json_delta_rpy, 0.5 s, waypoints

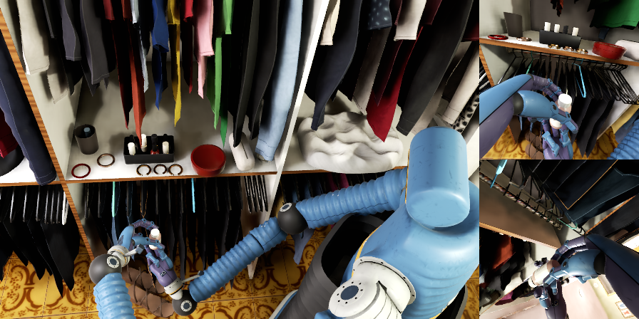R 653 318 787, 32 -5 95, 94 -11 -32, 34, tips 15 18 145, 24 67 143, 5 67 143, -9 35 57. L 652 312 828, -33 -72 -61, -90 44 -2, 54, tips 15 -7 144, 24 -76 142, 6 -75 142, -9 -31 70. Camera 115 751 2058, 34 -55 -77, -79 -61 9

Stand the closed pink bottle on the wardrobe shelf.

{"right": {"position": {"x": 0.1, "y": -0.2, "z": 0.4}, "rotation": {"roll": -0.1, "pitch": -0.1, "yaw": -0.1}, "grip": 0.16, "thumb": {"thumb_x": 1.0, "thumb_y": 21.4, "thumb_z": -0.4}, "index": {"index_x": -2.7, "index_y": -15.3, "index_z": -5.2}, "middle": {"middle_x": 0.7, "middle_y": -12.9, "middle_z": -5.8}, "ring": {"ring_x": 0.0, "ring_y": -0.8, "ring_z": 0.5}}, "left": {"position": {"x": 0.1, "y": 0.1, "z": 0.0}, "rotation": {"roll": 0.3, "pitch": 0.0, "yaw": 0.0}, "grip": 0.35, "thumb": {"thumb_x": 0.0, "thumb_y": -1.5, "thumb_z": 0.1}, "index": {"index_x": 0.0, "index_y": 12.4, "index_z": 0.0}, "middle": {"middle_x": 0.0, "middle_y": 9.7, "middle_z": 0.1}, "ring": {"ring_x": 0.0, "ring_y": -0.2, "ring_z": 0.0}}}
